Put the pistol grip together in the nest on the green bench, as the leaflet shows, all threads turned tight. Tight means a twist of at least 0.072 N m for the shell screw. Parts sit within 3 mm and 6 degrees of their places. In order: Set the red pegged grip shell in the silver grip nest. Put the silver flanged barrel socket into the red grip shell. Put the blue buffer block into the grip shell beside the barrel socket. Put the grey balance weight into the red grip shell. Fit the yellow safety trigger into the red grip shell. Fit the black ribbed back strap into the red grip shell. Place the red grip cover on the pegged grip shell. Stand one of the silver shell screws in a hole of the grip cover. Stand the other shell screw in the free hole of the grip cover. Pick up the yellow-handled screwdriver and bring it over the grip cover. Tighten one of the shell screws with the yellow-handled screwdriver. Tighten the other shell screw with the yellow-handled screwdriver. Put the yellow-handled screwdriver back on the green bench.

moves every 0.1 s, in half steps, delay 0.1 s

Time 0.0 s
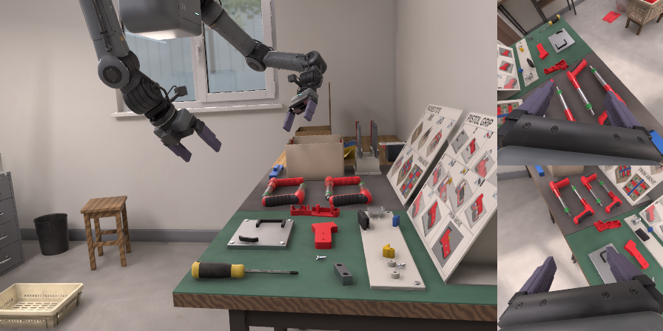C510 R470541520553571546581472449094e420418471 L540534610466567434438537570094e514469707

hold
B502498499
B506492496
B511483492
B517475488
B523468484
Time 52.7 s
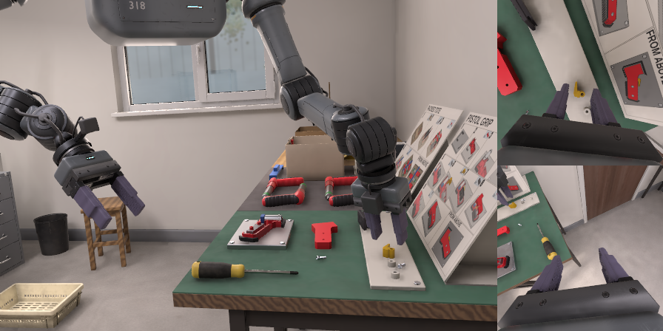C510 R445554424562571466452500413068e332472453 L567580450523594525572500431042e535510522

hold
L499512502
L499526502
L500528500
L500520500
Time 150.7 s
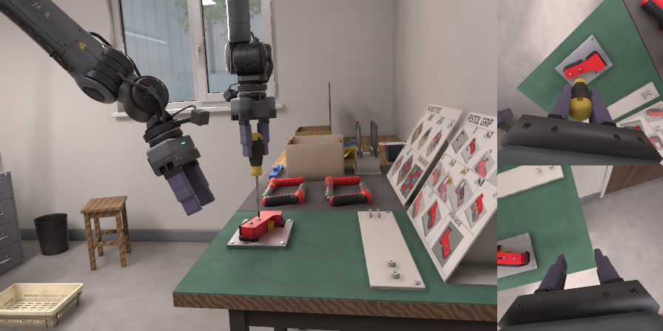C510 R478554434540591488472500404052e396441414 L503541494500600498583501556033e497478584

L500500500500400500500
L501500498501398498500
L498498499501398498500
L498500499500398500500
L498500499498398499500
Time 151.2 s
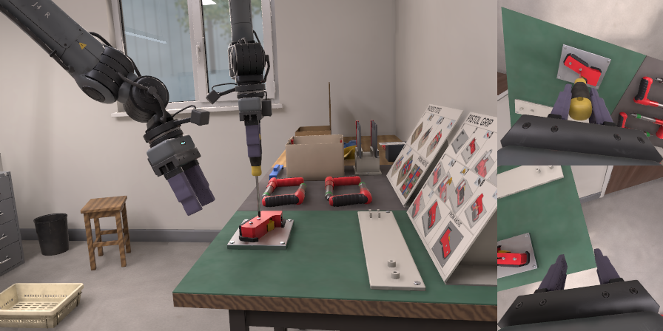C510 R478554434540591488472500404052e396441414 L503541494502600499500501600033e500478584

L501498498500398500500
L501500498500398500500
L499500498500400500500
L501500498501400498500
L502500499501398498500
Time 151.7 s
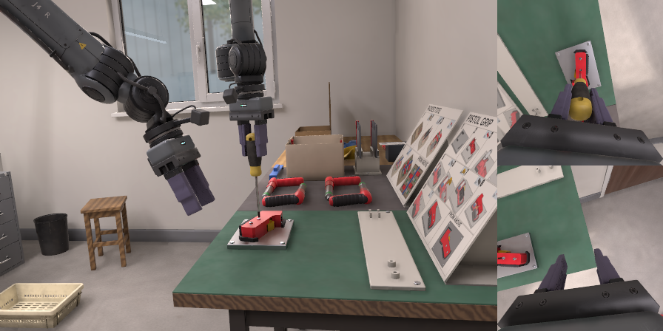C510 R477554434540591488472500404052e396441414 L503541493502600501417501556033e500478581

L501500498500398500500
L498498499500398500500
L501500498500406500500
L502506499500442500500
L500510500502488501500
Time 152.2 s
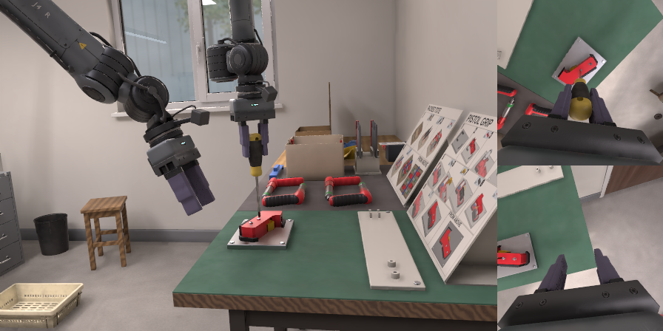C510 R478554434540591488472500404052e396441414 L503541493501600502405501468033e500478574

L499508502502544501500
L499508504500588500500
L498508506498608499500
L498508506500612500500
L499508504501610498500
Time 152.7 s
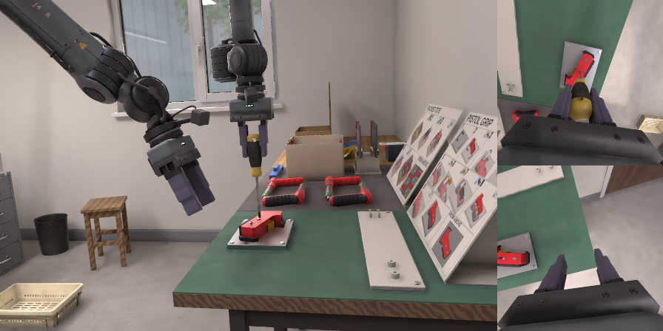C510 R478554434540591488472500404052e396441414 L503541493501600501404501528033e500478577

L499508504501610498500
L501508504500612500500
L501508504500612500500
L501508504501612498500
L501508504501612498500
